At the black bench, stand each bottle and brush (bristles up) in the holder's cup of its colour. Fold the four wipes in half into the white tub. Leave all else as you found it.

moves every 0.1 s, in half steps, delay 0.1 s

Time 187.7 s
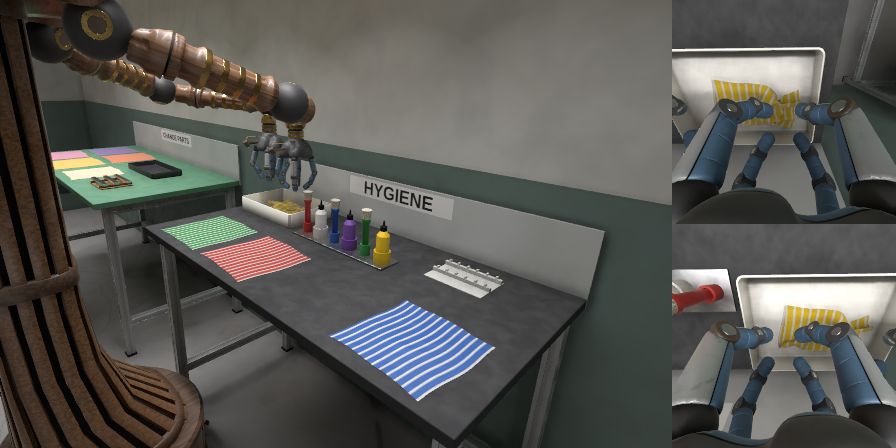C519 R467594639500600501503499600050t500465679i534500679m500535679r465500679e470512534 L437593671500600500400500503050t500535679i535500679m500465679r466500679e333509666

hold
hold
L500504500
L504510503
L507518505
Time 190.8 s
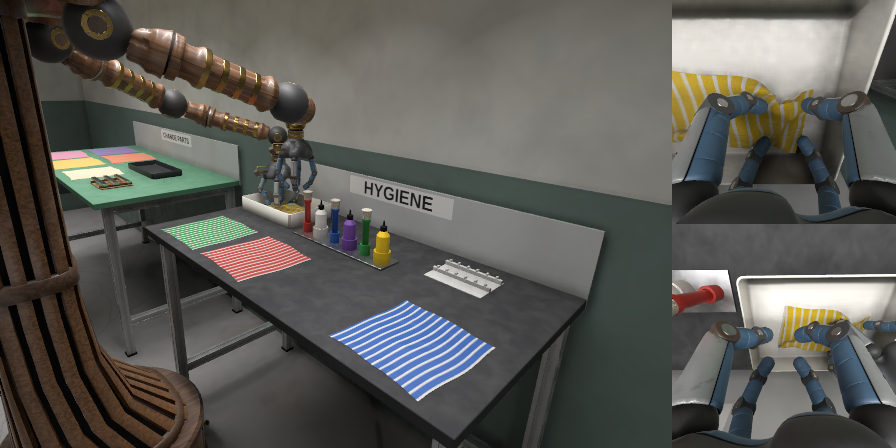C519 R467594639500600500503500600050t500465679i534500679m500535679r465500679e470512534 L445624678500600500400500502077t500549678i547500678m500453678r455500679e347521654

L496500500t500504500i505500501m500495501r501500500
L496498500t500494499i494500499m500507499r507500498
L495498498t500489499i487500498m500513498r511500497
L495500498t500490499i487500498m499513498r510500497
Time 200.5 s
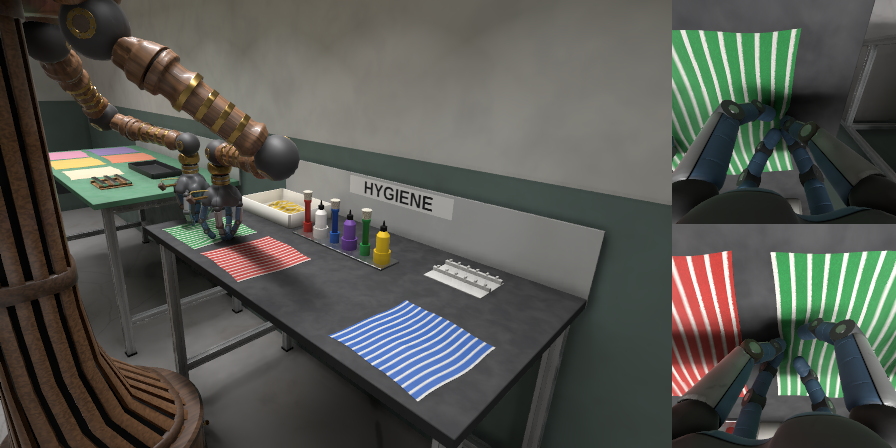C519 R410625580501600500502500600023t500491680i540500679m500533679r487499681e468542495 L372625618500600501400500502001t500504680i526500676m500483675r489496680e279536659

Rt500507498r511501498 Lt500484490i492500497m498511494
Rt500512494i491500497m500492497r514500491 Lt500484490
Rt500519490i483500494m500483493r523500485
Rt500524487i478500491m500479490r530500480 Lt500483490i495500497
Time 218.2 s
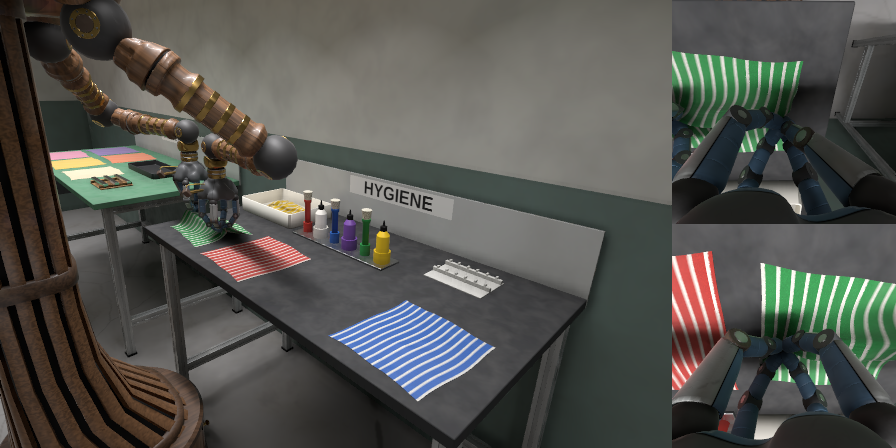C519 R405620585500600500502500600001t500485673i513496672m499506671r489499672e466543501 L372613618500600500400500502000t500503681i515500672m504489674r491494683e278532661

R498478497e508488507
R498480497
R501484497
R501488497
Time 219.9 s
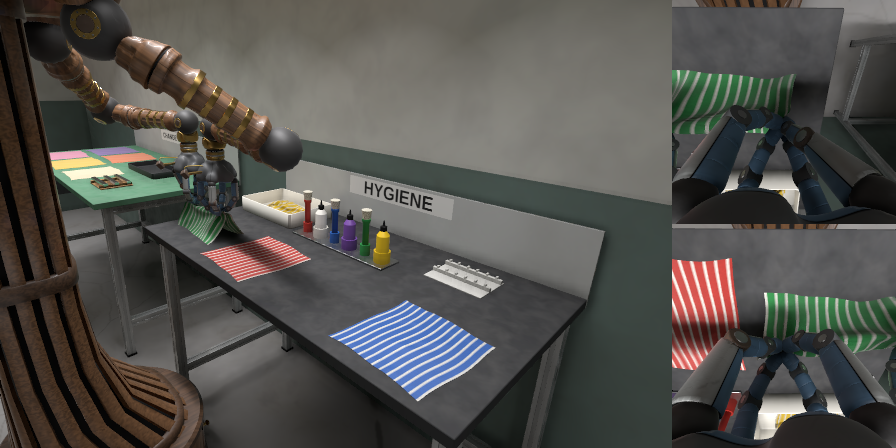C519 R406604586500600500502500600001t500485673i513496672m499506671r489499672e469538503 L373604619500600500400500502000t500503681i515500672m504489674r491494683e279529663

R503460501 L503460501
R505460502e511478512 L505460502
R506462503 L505462502
R509462504 L509462504
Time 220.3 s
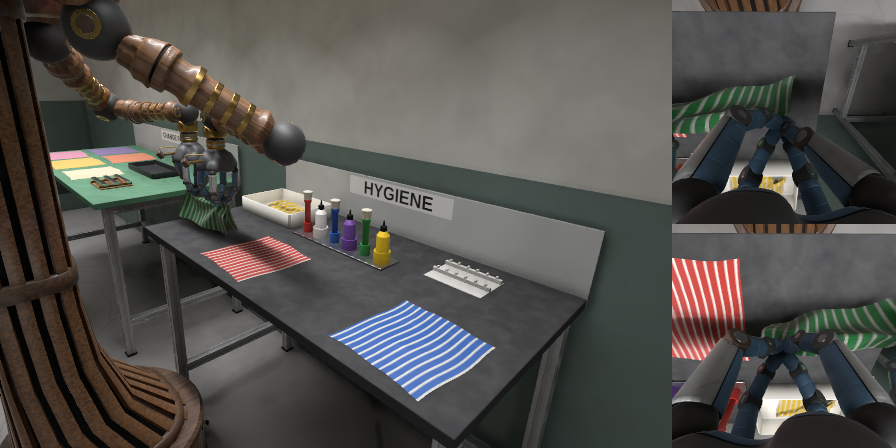C519 R407596586500600500502500600001t500485673i513496672m499506671r489499672e471535505 L374596619500600500400500502000t500503681i515500672m504489674r491494683e280526664

R512466505 L513464507
R518468508 L518468508e523480512
R524472510 L525474511
R527476512 L527478512
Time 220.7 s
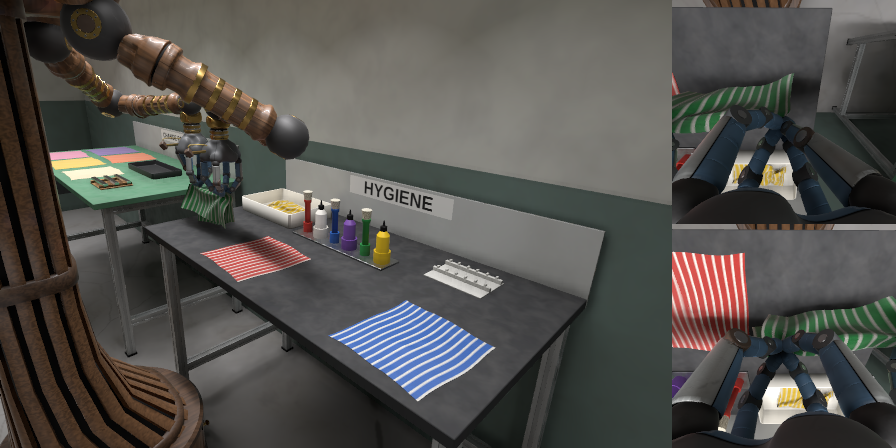C519 R410588588500600500502500600001t500485673i513496672m499506671r489499672e473531506 L377588621500600500400500502000t500503681i515500672m504489674r491494683e283523667

R526484510 L526482510
R522488511 L521486509
R515490506 L515490506
R511492503 L509492504
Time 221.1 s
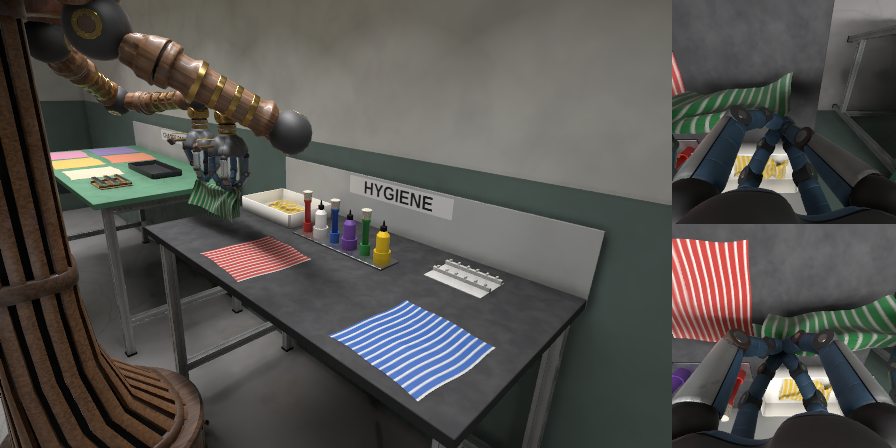C519 R415585591500600500502500600001t500485673i513496672m499506671r489499672e475528506 L383585624500600500400500502000t500503681i515500672m504489674r491494683e288521668

hold
hold
hold
L501498497
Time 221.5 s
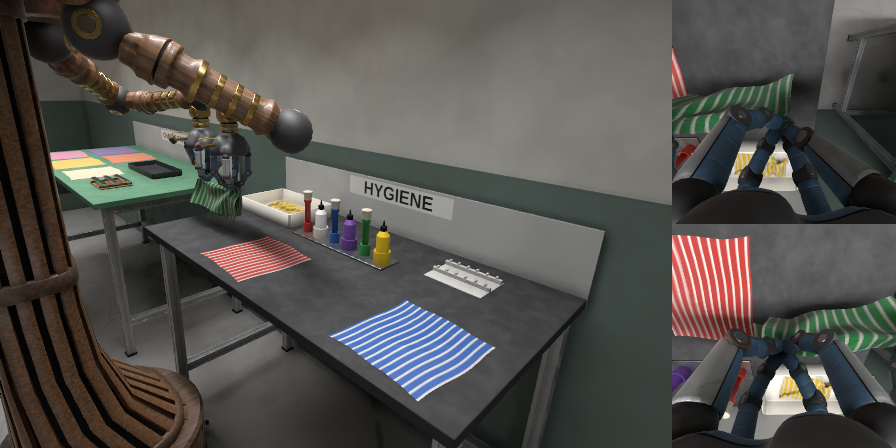C519 R416584592500600500502500600001t500485673i513496672m499506671r489499672e475527506 L383584625500600500400500502000t500503681i515500672m504489674r491494683e289520668

hold
hold
hold
hold
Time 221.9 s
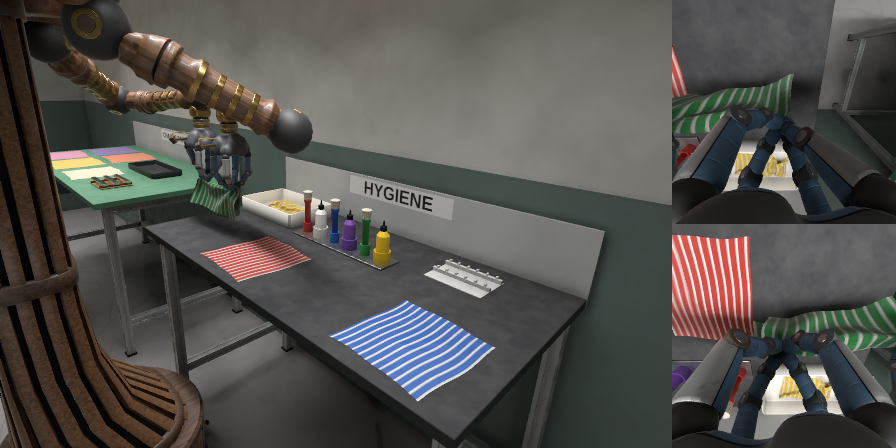C519 R416585592500600500502500600001t500485673i513496672m499506671r489499672e475527506 L384584625500600500400500502000t500503681i515500672m504489674r491494683e290520668

hold
hold
hold
hold
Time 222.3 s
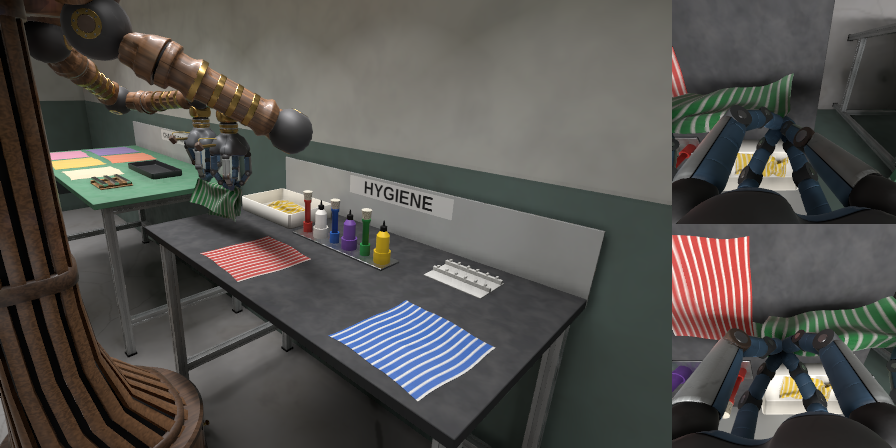C519 R416585592500600500502500600001t500485673i513496672m499506671r489499672e475527506 L384584625500600500400500502000t500503681i515500672m504489674r491494683e290520668

hold
hold
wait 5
R504500503 L504500503
R511502508 L508502507
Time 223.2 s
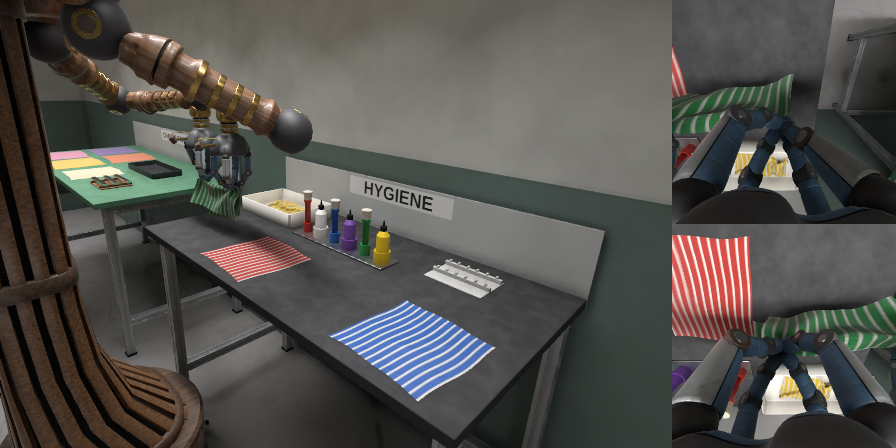C519 R416585592500600500502500600001t500485673i513496672m499506671r489499672e475527506 L384584625500600500400500502000t500503681i515500672m504489674r491494683e290520668

R516502512 L516504512
R520504516 L522506515
R528508521 L528506521
R532508525e504490507 L532506525
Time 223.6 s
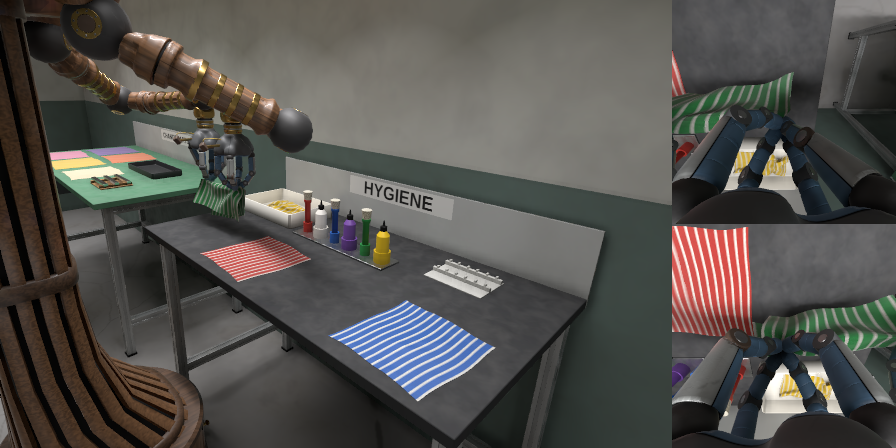C519 R420585595500600500502500600001t500485673i513496672m499506671r489499672e475527507 L387586628500600500400500502000t500503681i515500672m504489674r491494683e292520668

R533508527e504488511 L534508529
R534508529e503490510 L534508529
R534508529 L532508528
R533506527 L532506528
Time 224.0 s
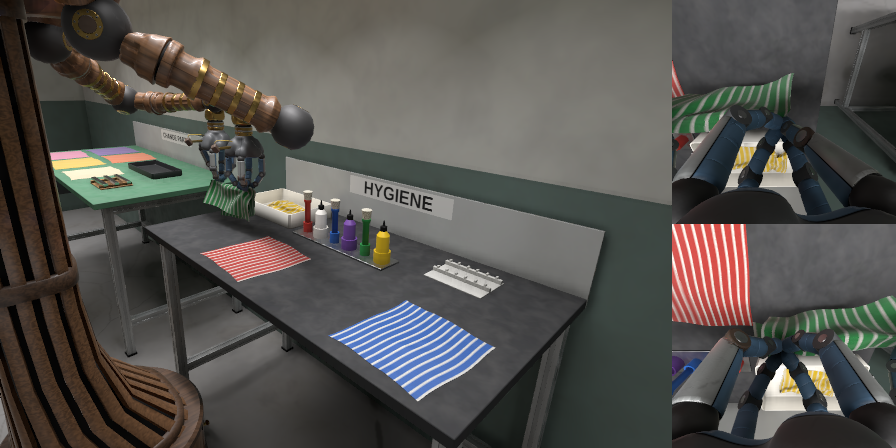C519 R427588601500600500502500600001t500485673i513496672m499506671r489499672e476525509 L395588634499600500400499502000t500503681i515500672m504489674r491494683e297520669

R533506527 L534506529e529492502
R533506527 L534506529
R534506529 L534504529
R533504530 L533504530
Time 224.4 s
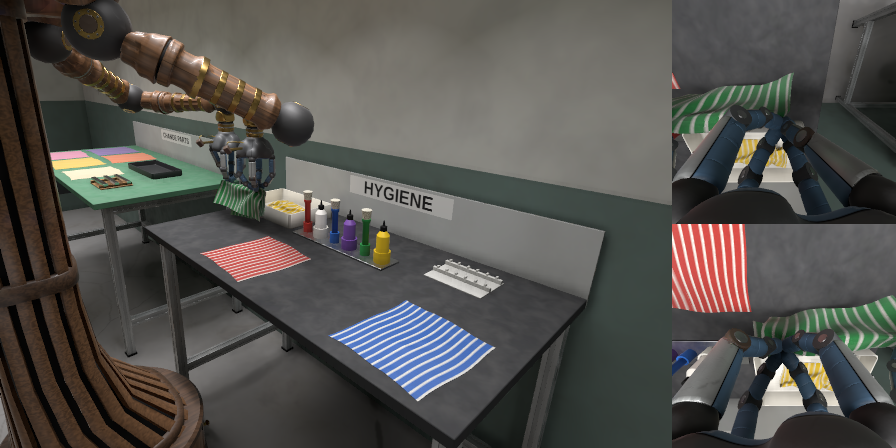C519 R435589608500600500502500600001t500485673i513496672m499506671r489499672e475523512 L402589641499600500400499502000t500503681i515500672m504489674r491494683e302518669

R532502528 L533502530
R532502528e500486521 L532500528
R533502530 L533500530
R533500530 L533502530e532488500
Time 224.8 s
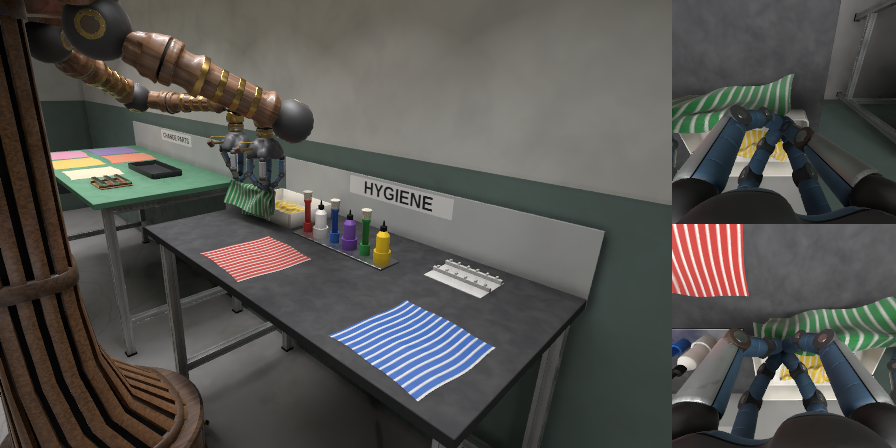C519 R443591615499600500502500600001t500485673i513496672m499506671r489499672e475521516 L410590648499600500400499502000t500503681i515500672m504489674r491494683e308518669

R534500529 L533500530
R534500529 L533500530
R533504530 L533502530
R533506530 L532506528
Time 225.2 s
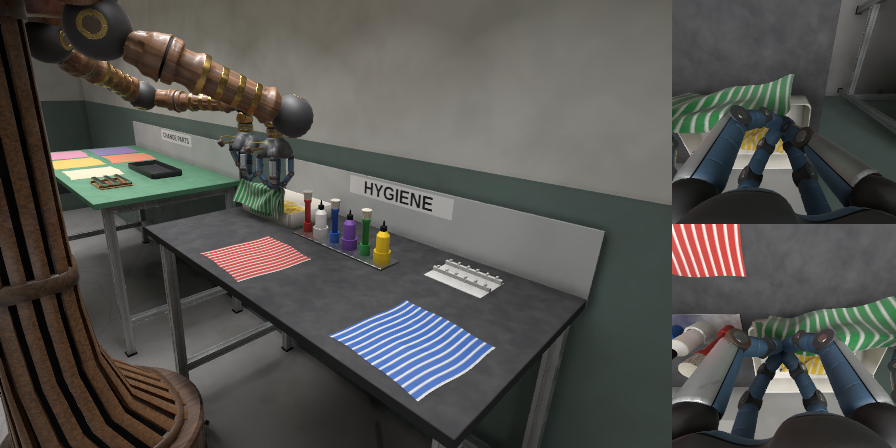C519 R450591622500600500502500600001t500485673i513496672m499506671r489499672e474519520 L417591656499600500400499502000t500503681i515500672m504489674r491494683e314515669

R532508528 L530508529
R532508528 L530508529
R532510528e490488531 L530510529e537492493
R530512529 L532512528
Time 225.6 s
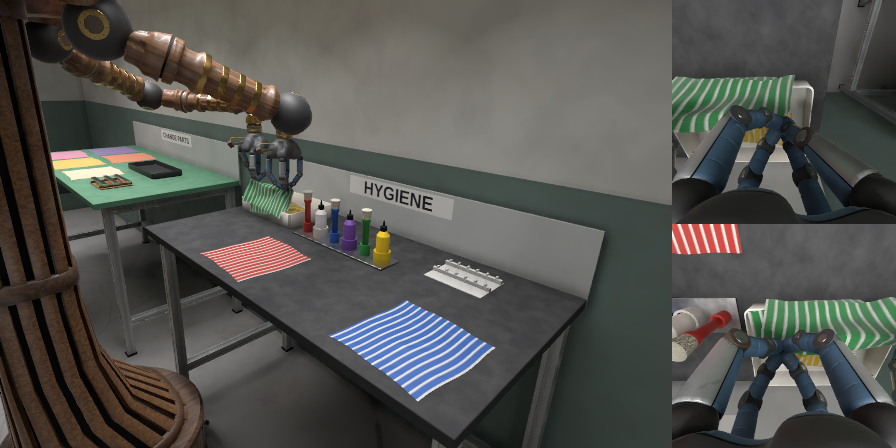C519 R458593629499600500502500600001t500485673i513496672m499506671r489499672e472518526 L424593663499600500400499502000t500503681i515500672m504489674r491494683e320515668

R531514526 L532516528
R529518527 L529518527
R530520525 L529520527
R527522524 L527522524
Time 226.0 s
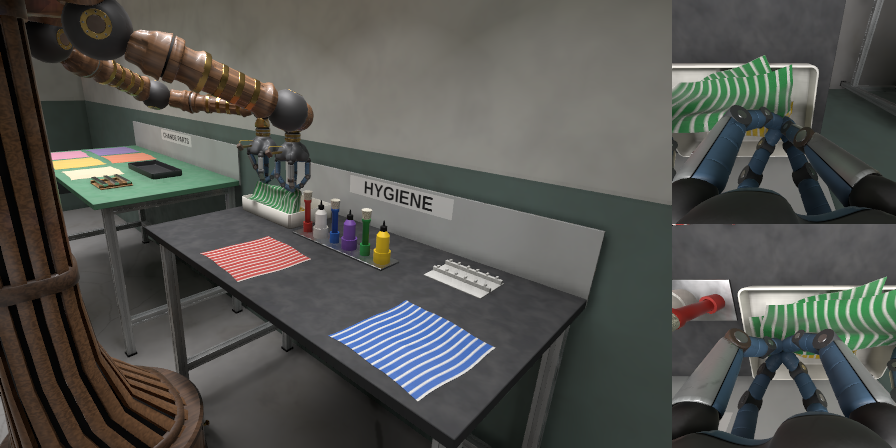C519 R464596635499600500502500600001t500485673i513496672m499506671r489499672e470517532 L431597669499600500400499502000t500503681i515500672m504489674r491494683e328514666

R526526522 L524526523
R522528520 L523528521
R518528515 L517528514
R512526509 L509524509e525504488
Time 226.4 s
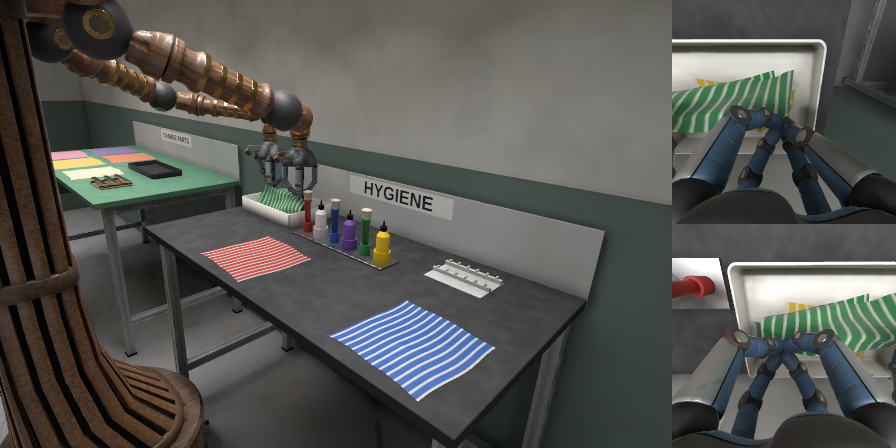C519 R471603642499600500502500600001t500485673i513496672m499506671r489499672e465517538 L438603675499600500400499502000t500503681i515500672m504489674r491493683e335516663

R506520506 L507518505
R504512503 L505512504
hold
R500500496
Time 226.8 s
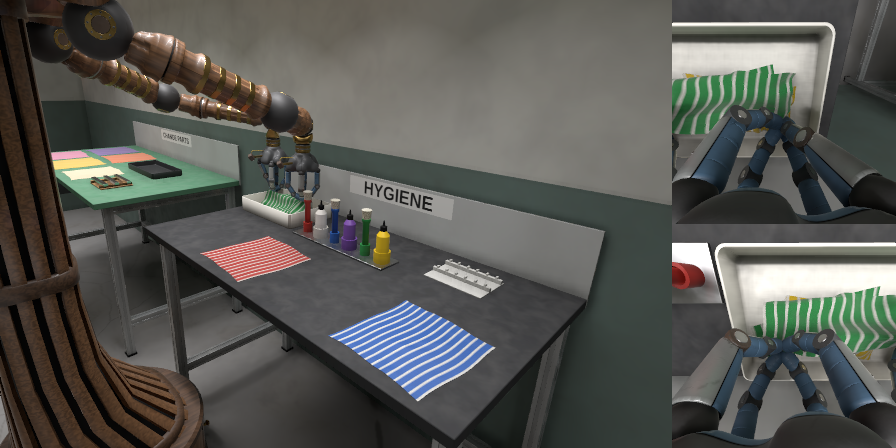C519 R473608644500600500502500600001t500485673i513496672m499506671r489499672e463518541 L440608677500600500400500502000t500503681i515500672m504489674r491493683e338517661

hold
hold
R499498498 L499498498
hold
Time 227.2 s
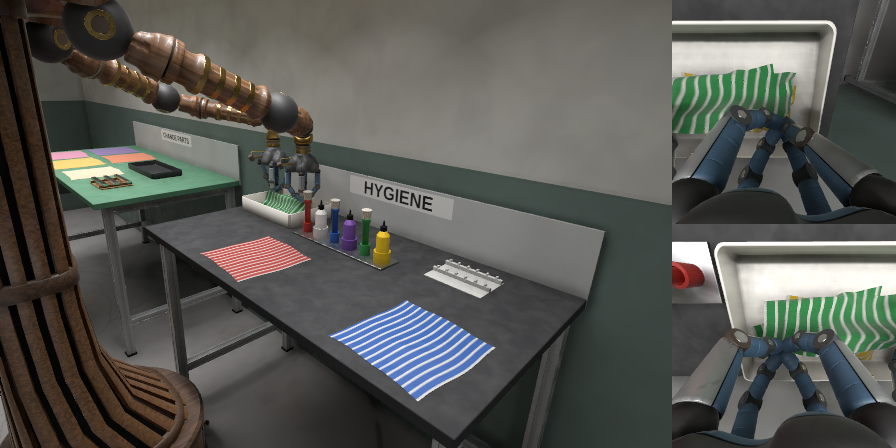C519 R473608644500600500502500600001t500485673i513496672m499506671r489499672e463519541 L440608677500600500400500502000t500503681i515500672m504489674r491493683e338517661

R498496497
R497490495 L498490497
R495482496e502488508 L495482496
R493474495 L493472495
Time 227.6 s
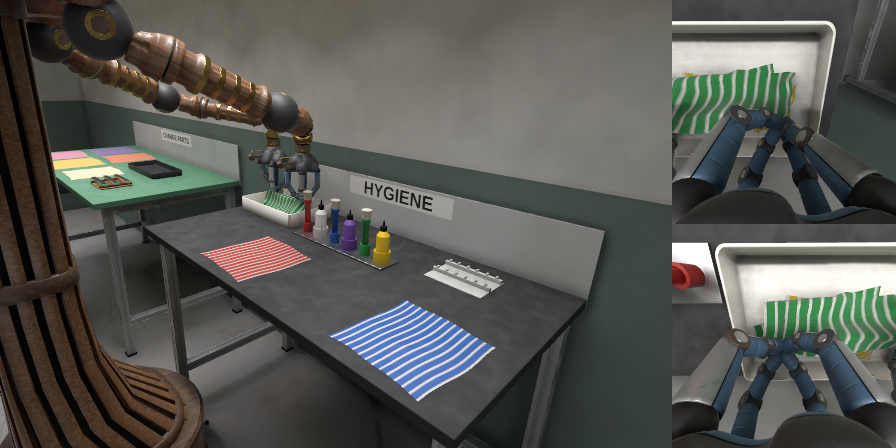C519 R473607644500600500502500600001t500485673i513496672m499506671r489499672e463519540 L440607677500600500400500502000t500503681i515500672m504489674r491493683e338517661

R492466493 L489466492
R491456491 L488458491
R487452489 L487454489e494478510
R482452485 L483452486
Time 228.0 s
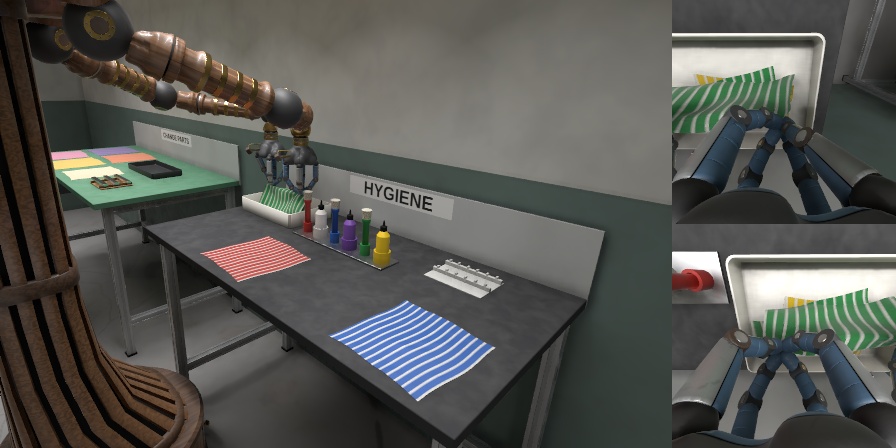C519 R471600643500600501502499600001t500485673i513496672m499506671r489499672e466516538 L438599676500600500400500502000t500503681i515500672m504489674r491493683e334515664

R480454481 L480452484
R478456478 L477456479
R476458477e512486489 L475460475
R472462474e512486489 L473464472
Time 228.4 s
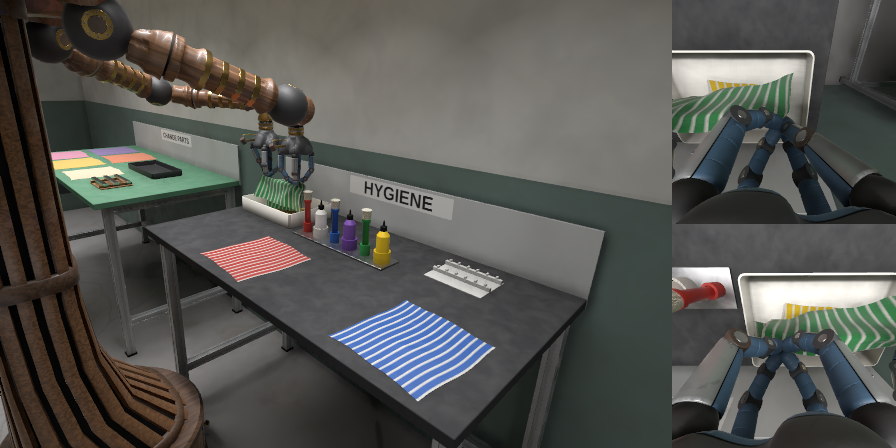C519 R466590639500600501502499600001t500485673i513496672m499506671r489499672e470513534 L433590672500600501400500502000t500503681i515500672m504489674r491493683e329511667

R472466470 L470466471
R467474466 L468470467
R466478464 L465476467e479496507
R464484465 L464484465e481498506
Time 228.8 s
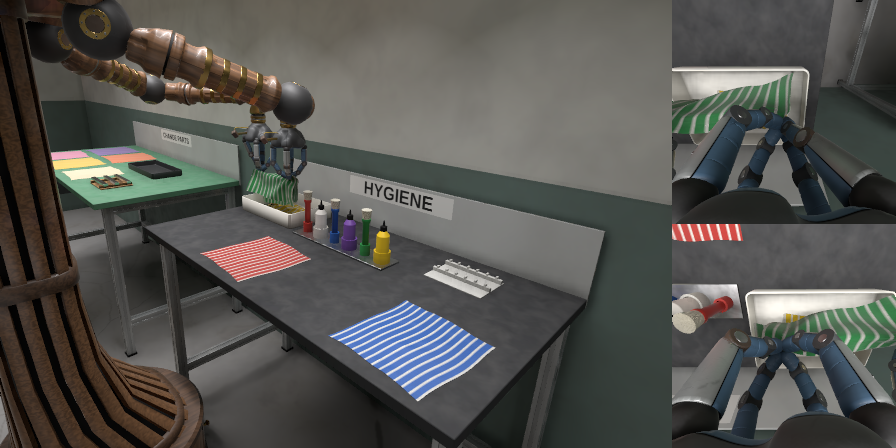C519 R460583633500600501502499600001t500485673i513496672m499506671r489499672e473512529 L426583666500600501400500502000t500503681i515500672m504489674r491493683e322509669

R463490463 L463490463e477504504
R462496461 L462496461e476510502
R462498461 L463500463e478510501
R463502463 L463504463e475512500
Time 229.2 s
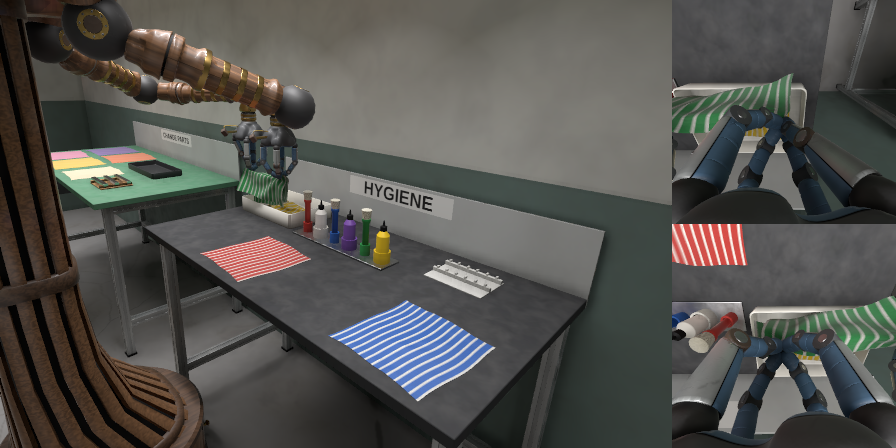C519 R452582625500600501502499600001t500485673i513496672m499506671r489499672e475514523 L418581658500600501400500502000t500503681i515500672m504489674r491493683e315510671

R463508463 L463506463e478514498
R464516465 L464514465e480516497
R468520467 L467522466
R476522472 L473522472
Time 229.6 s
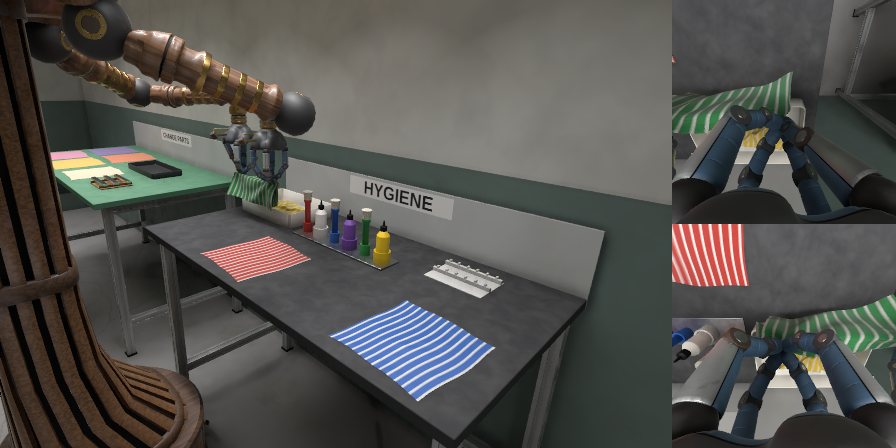C519 R444584617500600501502499600001t500485673i513496672m499506671r489499672e476518518 L411584651500600501400500502000t500503681i515500672m504489674r491493683e309513671

R478520478 L478520478
R483516482e498506497 L484514484
R489510488 L489510488
R493504492 L493504492
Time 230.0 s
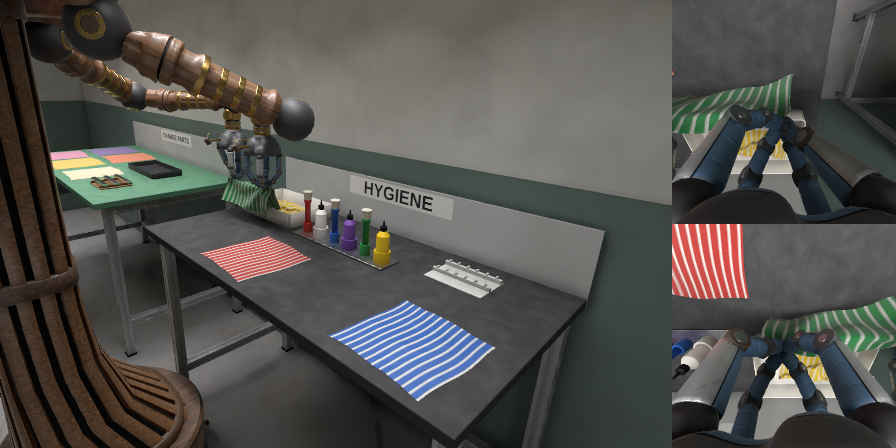C519 R440588613500600500502500600001t500485673i513496672m499506671r489499672e476521515 L406588647500600500400500502000t500503681i515500672m504489674r491493683e305516670

hold
hold
hold
hold
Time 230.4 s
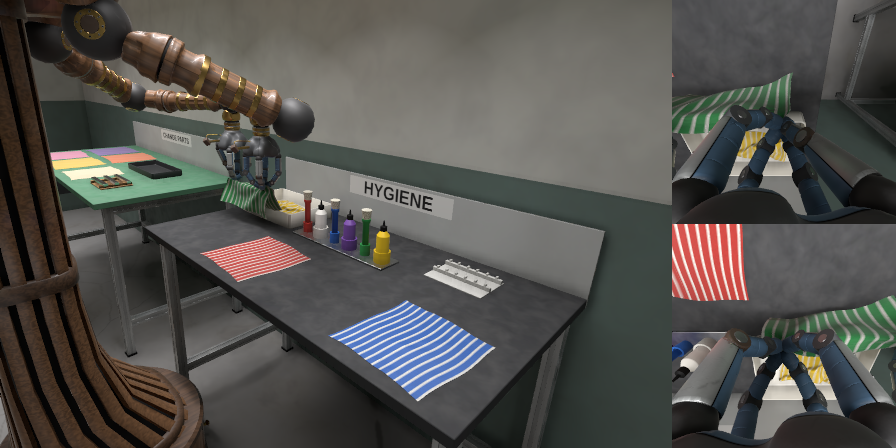C519 R439589613500600500502500600001t500485673i513496672m499506671r489499672e475521515 L406589646500600500400500502000t500503681i515500672m504489674r491493683e304517670

hold
hold
hold
hold
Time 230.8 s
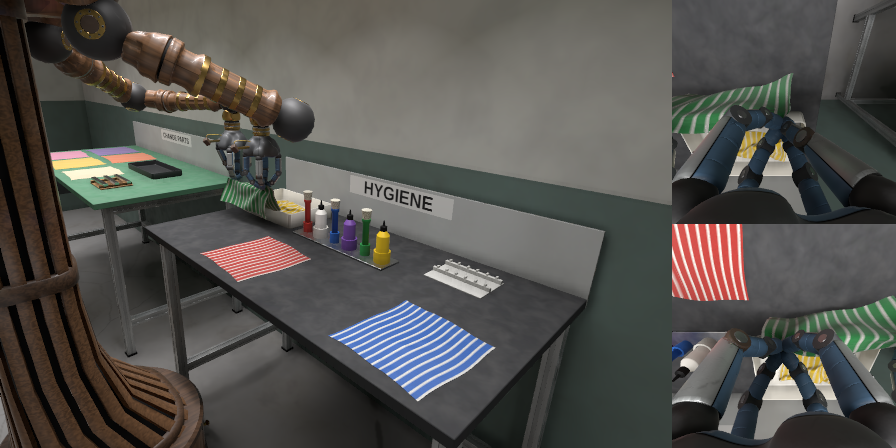C519 R439589613500600500502500600001t500485673i513496672m499506671r489499672e475521515 L406589646500600500400500502000t500503681i515500672m504489674r491493683e304517670

hold
hold
hold
hold
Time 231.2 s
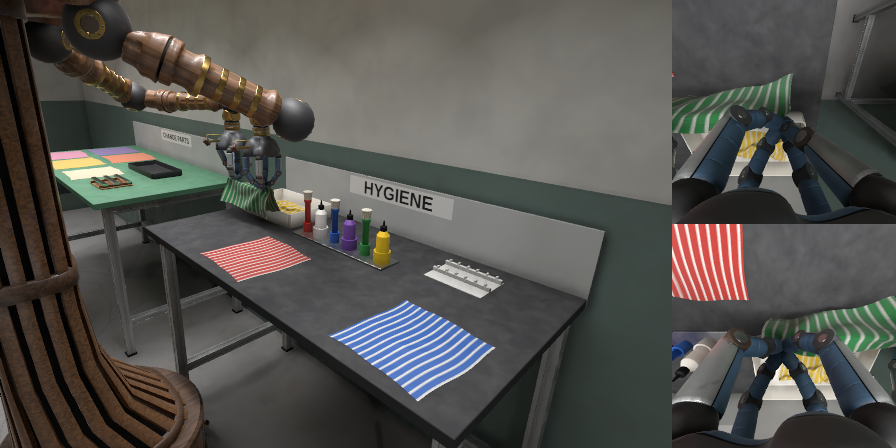C519 R439589613500600500502500600001t500485673i513496672m499506671r489499672e475521515 L406589646500600500400500502000t500503681i515500672m504489674r491493683e304517670

hold
hold
hold
hold
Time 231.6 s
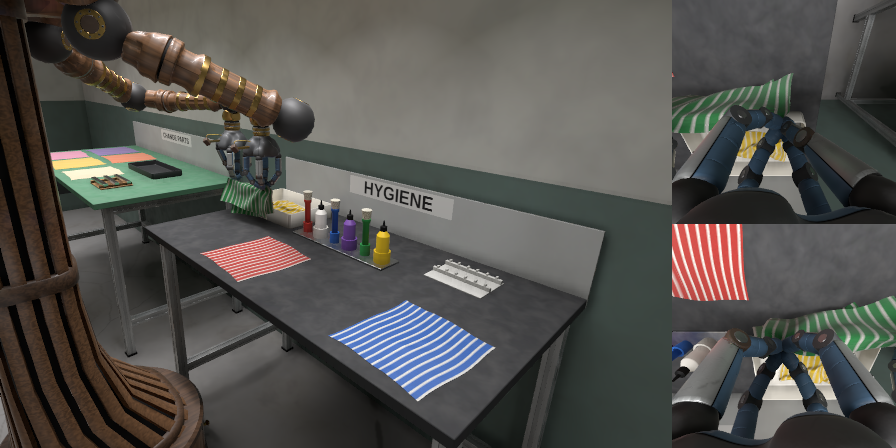C519 R439589613500600500502500600001t500485673i513496672m499506671r489499672e475521515 L406589646500600500400500502000t500503681i515500672m504489674r491493683e304517670

hold
hold
hold
hold
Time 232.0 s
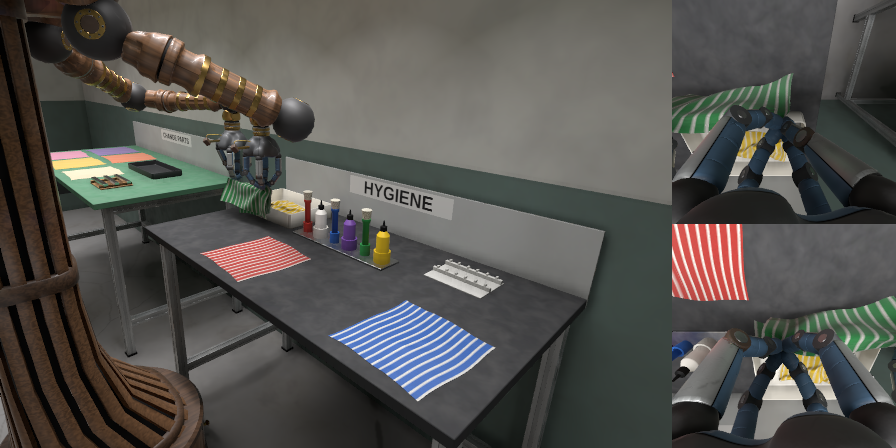C519 R439589613500600500502500600001t500485673i513496672m499506671r489499672e475521515 L406589646500600500400500502000t500503681i515500672m504489674r491493683e304517670

hold
hold
hold
hold
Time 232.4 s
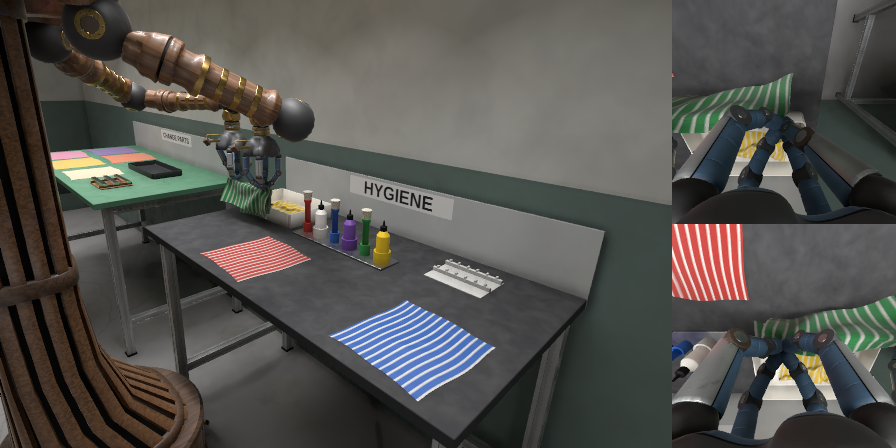C519 R439589613500600500502500600001t500485673i513496672m499506671r489499672e475521515 L406589646500600500400500502000t500503681i515500672m504489674r491493683e304517670

hold
hold
hold
hold
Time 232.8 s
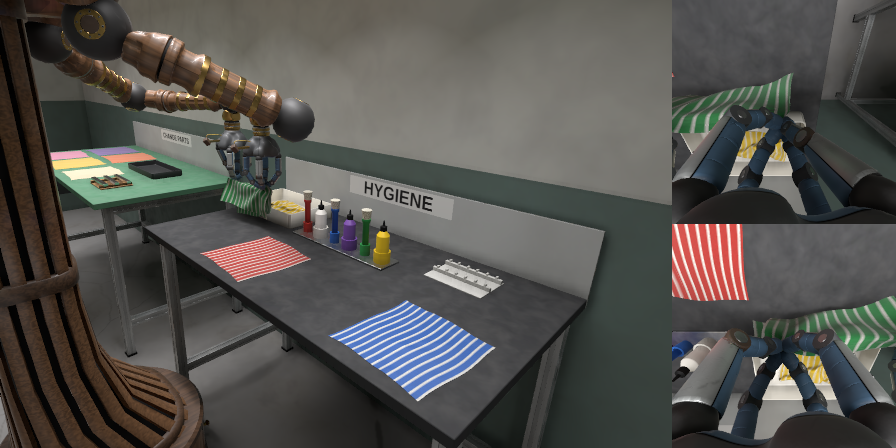C519 R439589613500600500502500600001t500485673i513496672m499506671r489499672e475521515 L406589646500600500400500502000t500503681i515500672m504489674r491493683e304517670

hold
hold
hold
hold
